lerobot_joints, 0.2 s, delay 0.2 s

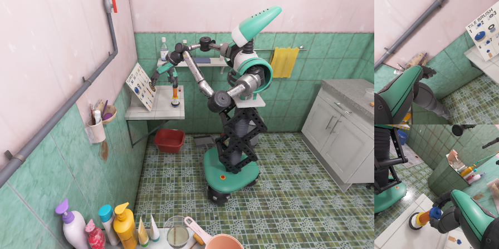R joints 102 48 -108 81 135 -70 -80, 492 -172 1010, -2 0 -100, -21 98 1, 28, tips 15 27 124, 24 68 125, 6 70 125, -10 43 56, -22 41 51. L joints 74 41 -38 103 53 -103 38, 538 203 1195, 0 0 -100, -100 0 0, 96, tips 15 12 123, 21 -106 124, 4 -106 125, -13 -107 122, -28 -104 102. Torso joints 316. Base. Camera 435 1240 1660, -2 -81 -59, -100 2 1
{"right_j1.pos": 101.6, "right_j2.pos": 47.7, "right_j3.pos": -107.8, "right_j4.pos": 81.3, "right_j5.pos": 135.2, "right_j6.pos": -70.4, "right_j7.pos": -79.8, "right_grip.pos": 29, "right_thumb_x.pos": 14.9, "right_thumb_y.pos": 26.7, "right_thumb_z.pos": 123.8, "right_index_x.pos": 23.7, "right_index_y.pos": 68.4, "right_index_z.pos": 125.3, "right_middle_x.pos": 5.8, "right_middle_y.pos": 69.9, "right_middle_z.pos": 125.1, "right_ring_x.pos": -9.9, "right_ring_y.pos": 42.5, "right_ring_z.pos": 56.0, "right_little_x.pos": -22.2, "right_little_y.pos": 41.4, "right_little_z.pos": 50.9, "left_j1.pos": 73.9, "left_j2.pos": 41.1, "left_j3.pos": -38.4, "left_j4.pos": 102.5, "left_j5.pos": 52.7, "left_j6.pos": -103.3, "left_j7.pos": 38.1, "left_grip.pos": 100, "left_thumb_x.pos": 15.1, "left_thumb_y.pos": 12.0, "left_thumb_z.pos": 123.1, "left_index_x.pos": 21.1, "left_index_y.pos": -105.7, "left_index_z.pos": 124.2, "left_middle_x.pos": 4.0, "left_middle_y.pos": -106.2, "left_middle_z.pos": 125.3, "left_ring_x.pos": -12.5, "left_ring_y.pos": -106.9, "left_ring_z.pos": 121.5, "left_little_x.pos": -28.1, "left_little_y.pos": -104.4, "left_little_z.pos": 102.2, "t1.pos": 316.0, "forward.pos": 0.0, "left.pos": 0.0, "turn_left.pos": 0.0}

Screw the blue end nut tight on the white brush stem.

{"right_j1.pos": 113.6, "right_j2.pos": 59.9, "right_j3.pos": -120.8, "right_j4.pos": 105.5, "right_j5.pos": 111.3, "right_j6.pos": -38.8, "right_j7.pos": -21.5, "right_grip.pos": 14, "right_thumb_x.pos": 16.9, "right_thumb_y.pos": 36.4, "right_thumb_z.pos": 121.1, "right_index_x.pos": 22.7, "right_index_y.pos": 64.2, "right_index_z.pos": 124.2, "right_middle_x.pos": 6.0, "right_middle_y.pos": 63.3, "right_middle_z.pos": 123.0, "right_ring_x.pos": -9.9, "right_ring_y.pos": 43.5, "right_ring_z.pos": 56.0, "right_little_x.pos": -21.8, "right_little_y.pos": 41.9, "right_little_z.pos": 51.1, "left_j1.pos": 73.6, "left_j2.pos": 41.1, "left_j3.pos": -38.5, "left_j4.pos": 102.5, "left_j5.pos": 52.6, "left_j6.pos": -103.0, "left_j7.pos": 38.0, "left_grip.pos": 100, "left_thumb_x.pos": 15.1, "left_thumb_y.pos": 12.0, "left_thumb_z.pos": 123.1, "left_index_x.pos": 21.1, "left_index_y.pos": -105.7, "left_index_z.pos": 124.2, "left_middle_x.pos": 4.0, "left_middle_y.pos": -106.2, "left_middle_z.pos": 125.3, "left_ring_x.pos": -12.5, "left_ring_y.pos": -106.9, "left_ring_z.pos": 121.5, "left_little_x.pos": -28.1, "left_little_y.pos": -104.4, "left_little_z.pos": 102.2, "t1.pos": 317.9, "forward.pos": -0.2, "left.pos": -0.2, "turn_left.pos": 0.0}
